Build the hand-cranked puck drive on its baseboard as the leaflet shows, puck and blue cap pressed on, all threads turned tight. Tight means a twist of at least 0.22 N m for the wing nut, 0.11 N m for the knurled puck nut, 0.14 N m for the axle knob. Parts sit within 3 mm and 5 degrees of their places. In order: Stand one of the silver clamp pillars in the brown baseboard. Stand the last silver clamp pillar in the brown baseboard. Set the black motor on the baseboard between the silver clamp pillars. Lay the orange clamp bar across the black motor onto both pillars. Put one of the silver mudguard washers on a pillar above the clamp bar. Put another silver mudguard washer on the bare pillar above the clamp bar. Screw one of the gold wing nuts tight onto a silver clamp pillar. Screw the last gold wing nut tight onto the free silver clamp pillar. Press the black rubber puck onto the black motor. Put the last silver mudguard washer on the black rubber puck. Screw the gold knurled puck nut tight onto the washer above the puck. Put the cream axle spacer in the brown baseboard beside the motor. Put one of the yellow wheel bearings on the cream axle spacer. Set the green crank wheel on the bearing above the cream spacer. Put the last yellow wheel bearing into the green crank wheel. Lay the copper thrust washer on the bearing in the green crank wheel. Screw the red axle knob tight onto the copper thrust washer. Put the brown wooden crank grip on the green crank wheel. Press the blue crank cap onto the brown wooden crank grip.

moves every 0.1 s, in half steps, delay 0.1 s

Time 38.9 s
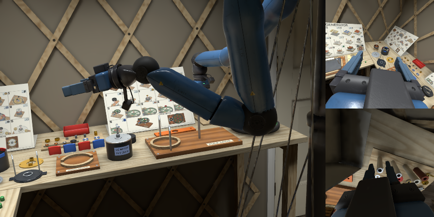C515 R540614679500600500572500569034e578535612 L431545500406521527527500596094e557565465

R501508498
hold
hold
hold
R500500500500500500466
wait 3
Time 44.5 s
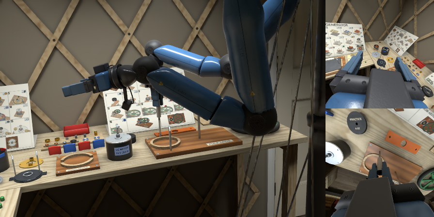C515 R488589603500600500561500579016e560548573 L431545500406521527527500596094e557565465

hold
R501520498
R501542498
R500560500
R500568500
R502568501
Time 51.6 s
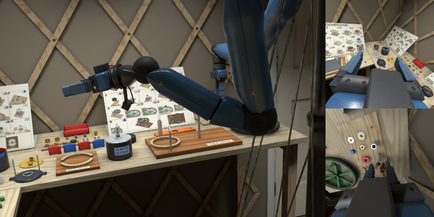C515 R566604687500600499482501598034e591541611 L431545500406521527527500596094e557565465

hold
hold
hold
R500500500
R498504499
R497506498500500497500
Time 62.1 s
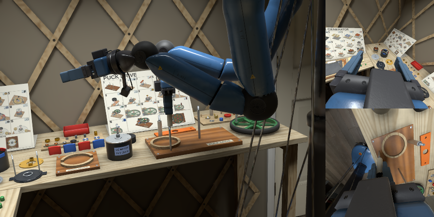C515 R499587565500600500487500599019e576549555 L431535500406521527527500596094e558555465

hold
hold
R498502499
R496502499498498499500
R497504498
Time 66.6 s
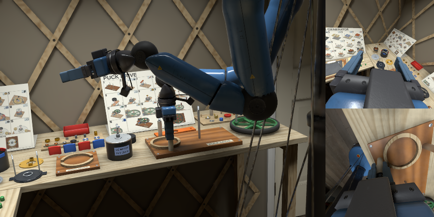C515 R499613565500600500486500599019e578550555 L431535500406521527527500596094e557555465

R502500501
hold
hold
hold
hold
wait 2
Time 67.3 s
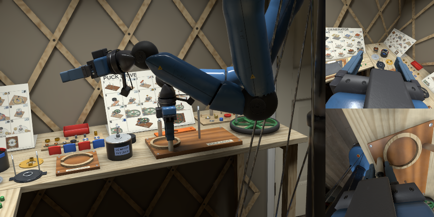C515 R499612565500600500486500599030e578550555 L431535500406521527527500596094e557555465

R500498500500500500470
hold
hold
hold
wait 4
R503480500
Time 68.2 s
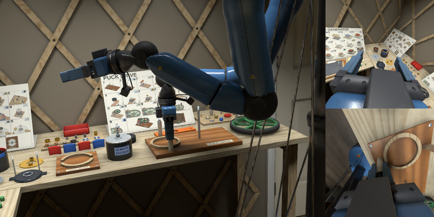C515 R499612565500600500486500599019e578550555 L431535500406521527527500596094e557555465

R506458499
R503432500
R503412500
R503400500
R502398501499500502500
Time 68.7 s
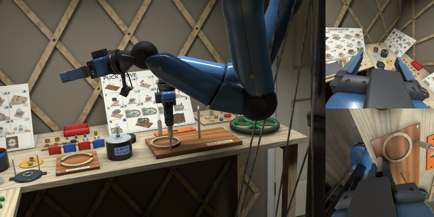C515 R499593565500600500486500599019e577550555 L431535500406521527527500596094e557555465

R503410510500500510500
R508426523503500520500
R522446548505502521500
R535464571505502513500
R544484587505502506500
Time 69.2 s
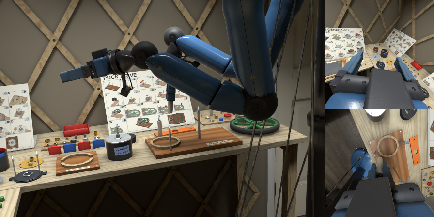C515 R504574575486599503487496599019e582551558 L431535499406521527527500596094e557555465

R548498591504504501500
R550510592504504498500
R548516591504504498500
R550522589503504495500
R552524589501502491500
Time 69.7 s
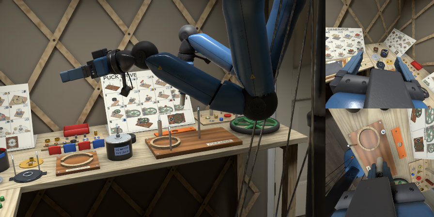C515 R518577600487599506491493599019e589553563 L431535500406521527527500596094e557555465

R552526589500502490500
R549530586499504492500
R549532586497504490500
R551530587494504488500
R549528586494504491500
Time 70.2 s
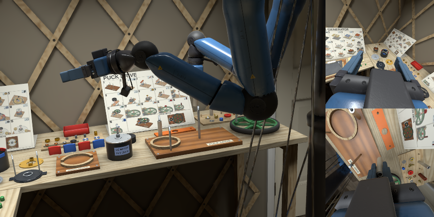C515 R532585624497600502493498600019e589551571 L431535500406521527527500596094e557555465

R550530585496502492500
R549530586498502496500
R547530585
R547530585501504498500
R546530587
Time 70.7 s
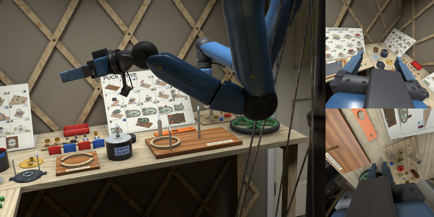C515 R546594648500600499496501600019e589548583 L432535500406521527527500596094e557555465

R546528587502502501500
R548530588502504501500
R548530588
R546528587501502498500
R544528583
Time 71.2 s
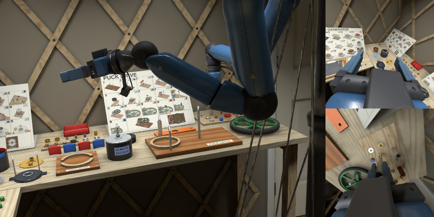C515 R559603672501600499498501600019e590540599 L431535500406521527527500596094e557555465

R539526577502502501500
R528518557502504501500
R517508534
R509504519
R503502510
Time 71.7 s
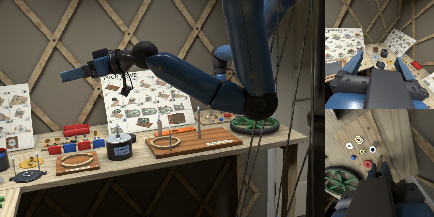C515 R566608686500600499500501600019e591530612 L432535500406521527527500596094e557555465

hold
hold
hold
R500502500
R500506500
R500508500
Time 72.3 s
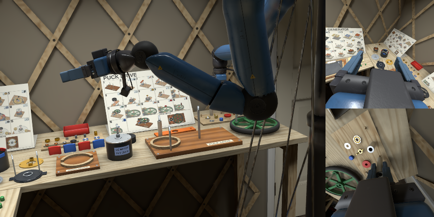C515 R566608686500600500500500600019e591529613 L431535500406521527527500596094e557555465

R498508499
R498506499
R500508500
R500508500
R500508500
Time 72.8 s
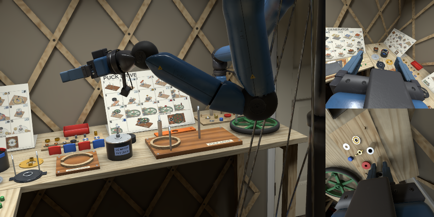C515 R566611686500600499500501600019e590528614 L431535500406521527527500596094e557555465

R500508500
R500508500
R500510500
R500508500
R500508500
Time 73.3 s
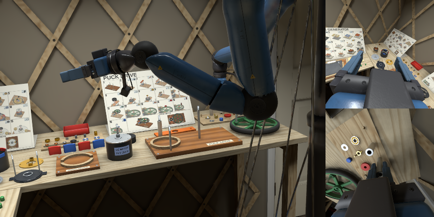C515 R566613686500600499500501600019e590526615 L431535500406521527527500596094e557555465

R500508500
R500506500
hold
hold
R500500500500500500515
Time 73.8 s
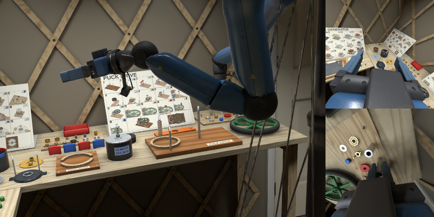C515 R566615686500600500500500600019e589525616 L431535500406521527527500596094e557555465

hold
hold
hold
hold
hold
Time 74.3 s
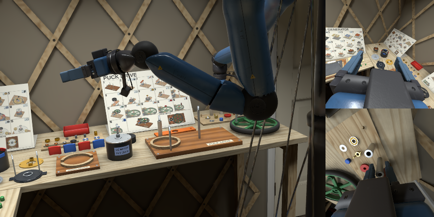C515 R566615686500600499500501600034e589525617 L431535500406521527527500596094e557555465

hold
hold
hold
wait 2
R500482500
R500462500
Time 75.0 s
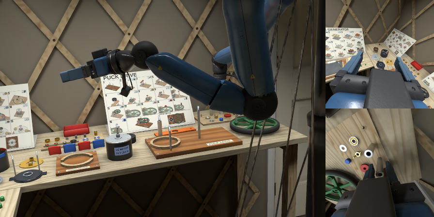C515 R566614686500600499500501600034e589525617 L431535500406521527527500596094e557555465

R501444498
R498438496500502500500
R489454495500510500500
R476476493500520500500
R467498491500526500500
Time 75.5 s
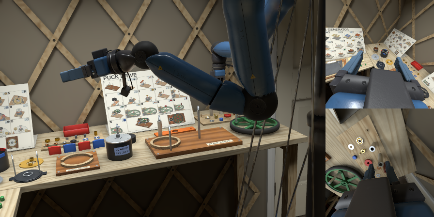C515 R564601685500600500508500600034e590531611 L432535499406521527527500596094e557555465

R463512491500530500500
R461516489500530500500
R464516492500528500500
R473514493500522500500
R483510496500514500500
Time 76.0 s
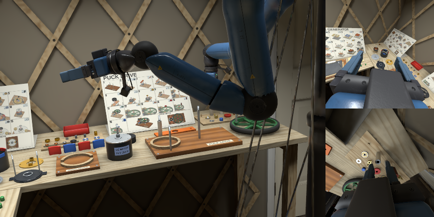C515 R554605683500600500532500595034e586529611 L431535500406521527527500596094e557555465

R492506497
R498502499
hold
hold
R500500500
R500504500
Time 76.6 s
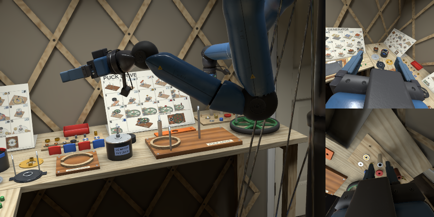C515 R553606683500600500536500593034e584528612 L431535500406521527527500596094e557555465

R502506501
R502506501
R503508500
R500510500
R500510500
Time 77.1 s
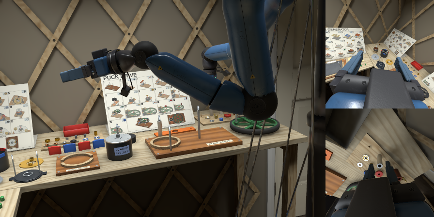C515 R553608683500600500535500593034e584527613 L431535500406521527527500596094e557555465

R500508500
R500508500502502501500
R500508500
R501510498
R500508500
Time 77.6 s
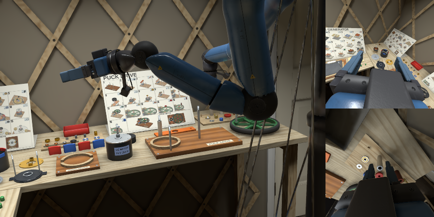C515 R553611683500600500536500593034e584526613 L431535500406521527527500596094e557555465

R500508500
R500508500
R500510500
R500510500
R501508498
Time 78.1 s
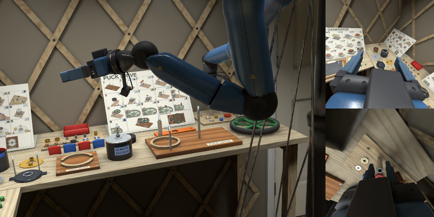C515 R553613683500600500536500593034e583524615 L431535500406521527527500596094e557555465

R500502500
hold
hold
hold
R501500498500500500466
hold
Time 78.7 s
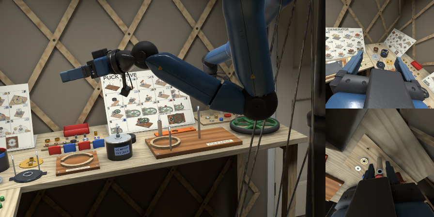C515 R553614683500600500536500593034e583524615 L431535500406521527527500596094e557555465

hold
hold
hold
hold
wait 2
R499478502
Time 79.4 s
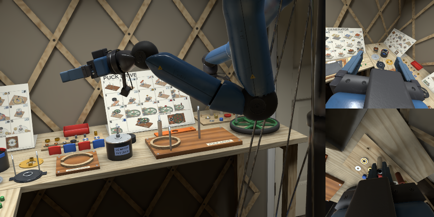C515 R553614683500600500536500593016e583524615 L431535500406521527527500596094e557555465

R498456499
R491448479
R481450457
R471458430
R462466412
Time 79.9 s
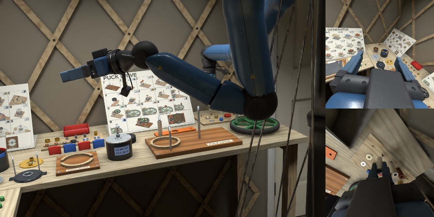C515 R550602677500600501536499593016e585536603 L432535500406521527527500596094e557555465

R456472403
R454476399497500500500
R454480399
R456482400
R456484400
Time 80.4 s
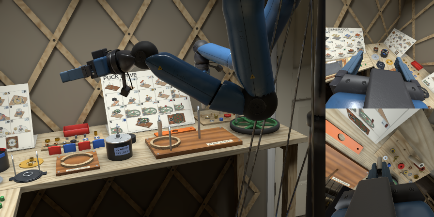C515 R538595650500600501536500593016e586546584 L431535500406521527527500596094e557555465

R454486399
R454486399500502500500
R453486400
R454486399
R456486400
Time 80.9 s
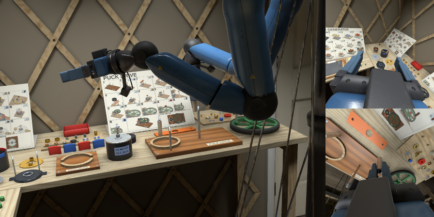C515 R526591623500600501537499593016e586550571 L431535500406521527527500596094e557555465

R455486402
R455486402
R456486400
R454486399497502500500
R453484400
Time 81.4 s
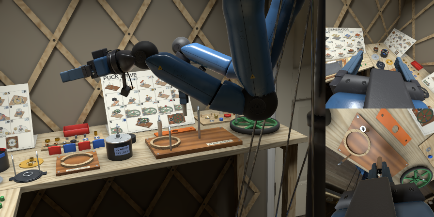C515 R513587595500600501537499593016e583551563 L431535500406521527527500596094e557555465

R453484403
R457486406
R460488411
R470490435
R482494460
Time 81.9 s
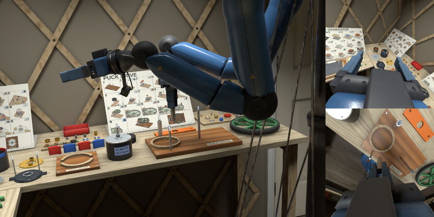C515 R502584570500600500538500593016e576549557 L431535500406521527527500596094e557555465

R491496479
R495496489
hold
hold
R500500500
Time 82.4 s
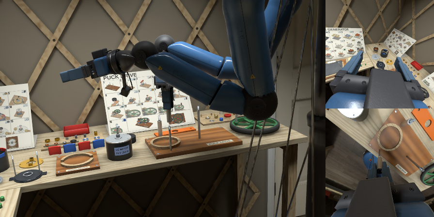C515 R500583565500600500538500593016e575549556 L431535500406521527527500596094e557555465

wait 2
R500504500
R500508500
R501508498
R501508498
R500508500
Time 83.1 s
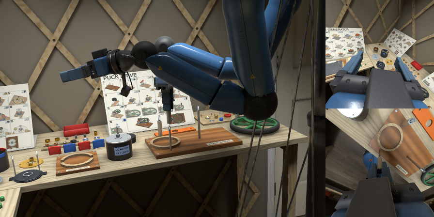C515 R500584565500600500538500593016e576549556 L431535500406521527527500596094e557555465

R500510500
R500510500
R500510500
R500510500
R500508500
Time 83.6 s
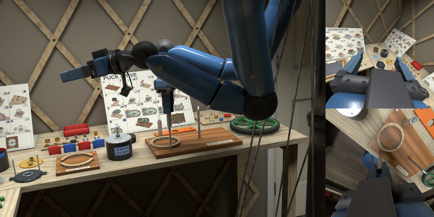C515 R499587565500600500538500593016e576549556 L431535500406521527527500596094e557555465

R500504500
hold
hold
R502520501
R502542501
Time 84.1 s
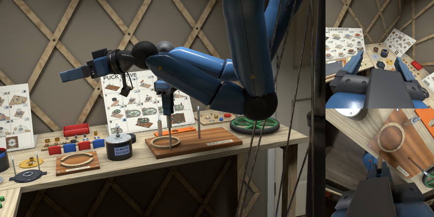C515 R499589565500600500538500593016e577550555 L431535500406521527527500596094e557555465

R500560500
R500568500
R501568498
R500562500502500501500
R500546500
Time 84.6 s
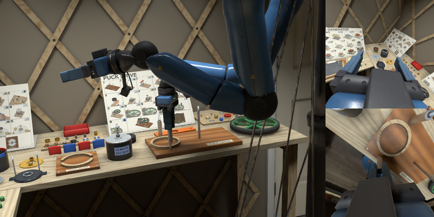C515 R500605565500600500538500593016e579550555 L431535500406521527527500596094e557555465

R500528500
R500514500
hold
hold
R500500500
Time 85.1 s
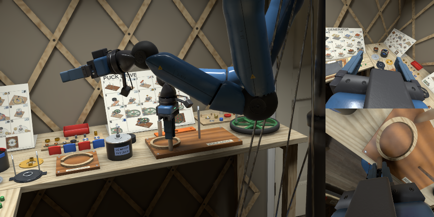C515 R499612565500600500538500593016e579550555 L431535500406521527527500596094e557555465

hold
hold
hold
R500500500500500500514
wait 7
R500476500500500500526
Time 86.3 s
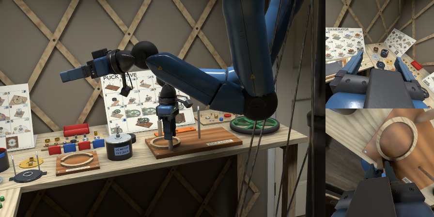C515 R499612565500600500538500593030e579550555 L431535500406521527527500596094e557555465

R500452500
R500432500
R500424503500498500500
R498438513500486500500
R496462527500474500500
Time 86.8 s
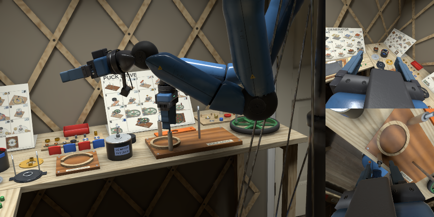C515 R499596566499600500536500593056e578550556 L431535500406521527527500596094e557555465

R494480533498470499500
R494490533500468497500
R496494527501474498500
R497494518502482501500
R499498509
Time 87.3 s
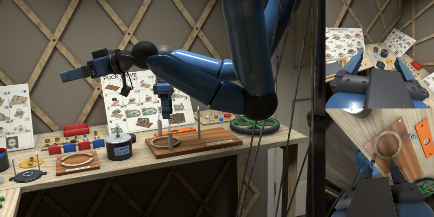C515 R498592574500600500510500599056e575549558 L431535500406521527527500596094e557555465

R500498503500498500500
hold
R500500500
hold
B505504506
